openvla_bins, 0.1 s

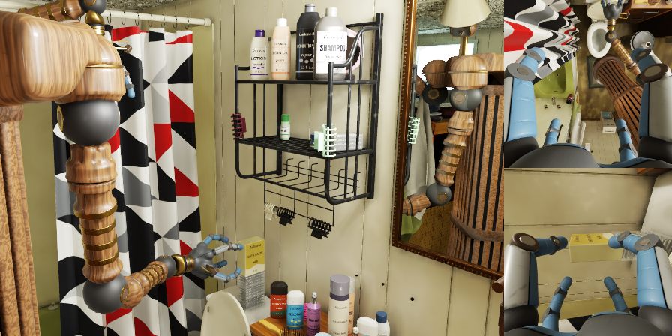R -81 335 1704, 78 -2 62, -49 59 64, 109, tips 0 -64 178, 64 0 178, 0 64 179, -64 0 179. L -504 -249 1467, 0 98 19, 99 3 -12, 195, tips 0 110 179, 110 0 179, 0 -110 179, -110 0 179. Camera 1701, 0 -98 -20

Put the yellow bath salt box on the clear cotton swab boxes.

122 128 123 128 128 128 142 128 128 128 128 128 128 128 128 128 128 128 128 128 128 128 128 128 128 255 128 128 128 128 128 128 128 128 128 128 128 128
